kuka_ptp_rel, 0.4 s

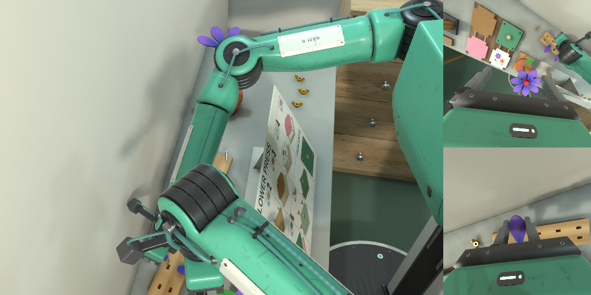R joints 82 6 -115 67 -113 66 -80, 712 -22 78, 35 -18 -92, -44 -90 1, 34. L joints 114 44 -98 95 108 -97 51, 600 244 463, 0 0 -100, 0 -100 0, 110. Torso joints 721. Base. Camera 614 553 1143, -8 -63 -77, -99 13 0

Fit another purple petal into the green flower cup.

R: PTP_REL {A1 4.83, A2 7.80, A3 1.02, A4 12.85, A5 4.04, A6 12.51, A7 25.97}
R: GRIP(24.7)
L: PTP_REL {A1 -0.09, A2 0.01, A3 -0.05, A4 0.10, A5 -0.08, A6 0.12, A7 0.05}
SET_torso({t1 1.4})
